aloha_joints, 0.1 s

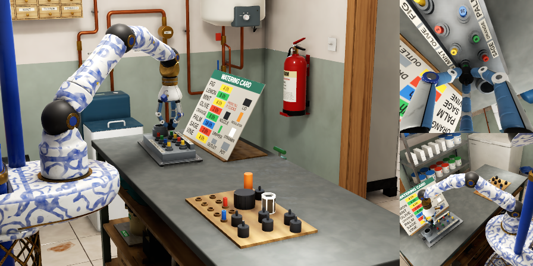R joints -29 46 11 69 -8 66 -75, 528 335 102, 0 1 -100, -42 91 1, 23, tips 0 -18 146, 15 9 146, -19 11 146. Torso joints 540. Base. Camera -233 -1672 620, 39 89 -25, 91 -41 -2
[-0.512, 0.797, 0.187, 1.197, -0.138, 1.159, -1.304, 0.16, 0.000, -0.018, 0.146, 0.015, 0.009, 0.146, -0.019, 0.011, 0.146, 0.540, 0.000, 0.000, 0.000]

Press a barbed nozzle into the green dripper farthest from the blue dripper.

[-0.511, 0.801, 0.187, 1.200, -0.138, 1.152, -1.304, 0.06, 0.000, -0.003, 0.139, -0.007, -0.001, 0.133, 0.004, -0.001, 0.133, 0.540, 0.000, 0.000, 0.000]
